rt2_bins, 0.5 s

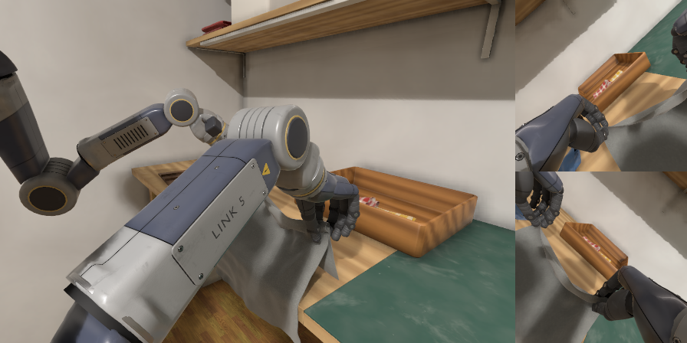R 530 -114 854, 23 6 -97, 95 20 24, 0, tips 15 35 126, 22 49 125, 4 51 126, -13 47 122, -28 49 109. L 556 100 875, 24 -5 -97, -95 21 -24, 0, tips 16 -41 122, 21 -54 124, 4 -54 124, -13 -51 122, -27 -53 109. Base. Camera 198 -392 1070, 56 78 -27, 81 -58 1

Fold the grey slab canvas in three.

0 128 128 128 128 128 128 255 128 128 128 128 128 128 128 128 128 128 128 128 128 128 128 128 128 128 128 128 128 255 128 128 128 128 128 128 128 128 128 128 128 128 128 128 128 128 128 128
